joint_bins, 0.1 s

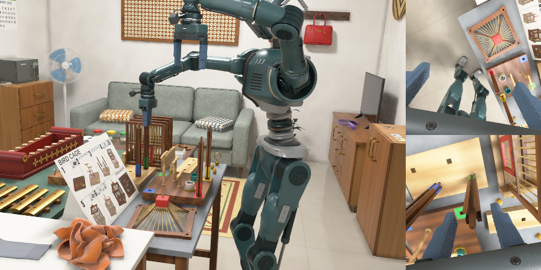R joints 94 47 -109 81 -85 74 -123, 529 -301 268, 0 0 -100, -41 -91 0, 46. L joints 147 45 -130 80 -55 102 -127, 460 330 597, 0 0 -100, 48 -88 0, 110. Torso joints 492. Base. Camera 714 1606 689, -23 -94 -24, -97 22 5

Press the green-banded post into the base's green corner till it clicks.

124 127 128 126 127 125 127 106 128 128 128 128 128 128 128 255 128 128 128 128
